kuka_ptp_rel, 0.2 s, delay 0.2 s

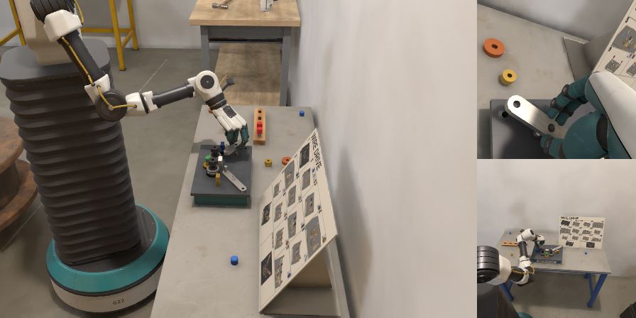R joints 15 18 86 -13 -79 55, 487 -433 902, 0 0 -100, 55 -83 0, 17, tips 15 31 125, 23 64 125, 7 63 125, -10 43 56, -22 42 51. Torso joints 443. Base. Camera 89 -1609 1696, 27 78 -57, 94 -33 0

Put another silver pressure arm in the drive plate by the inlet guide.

PTP_REL {A1 -0.13, A2 -0.13, A3 -0.70, A4 -0.06, A5 0.88, A6 0.01}
GRIP(2.5)
